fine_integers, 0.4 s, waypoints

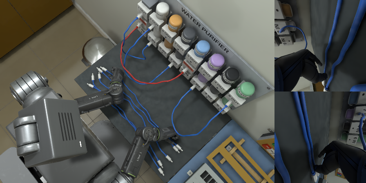R 383 -239 14, 4 -74 -67, 100 5 0, 14, tips 12 20 105, 13 58 105, 5 36 63, -8 34 56, -18 33 50. L 381 239 15, -11 74 -67, -99 -15 0, 14, tips 13 -20 105, 13 -58 106, 5 -36 63, -8 -34 56, -18 -33 50. Base. Camera 183 -177 1286, 17 19 -97, 74 -67 0
38266,-23928,1415,16755,17641,-7461,1446,1162,2018,10477,1286,5805,10533,520,3644,6278,-833,3358,5557,-1794,3325,5027,38114,23880,1516,-18651,16072,8328,1428,1262,-2037,10467,1274,-5807,10556,506,-3643,6282,-818,-3361,5585,-1818,-3282,5048,0,0,0

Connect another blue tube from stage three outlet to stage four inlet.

39729,-23802,1061,16761,17648,-7452,1398,1294,2099,10473,1257,5844,10531,516,3636,6278,-834,3363,5593,-1777,3326,5038,39350,24044,1099,-18656,16086,8321,1421,1269,-2017,10469,1261,-5831,10555,500,-3641,6304,-900,-3362,5536,-1793,-3285,5086,-7,-3,-1
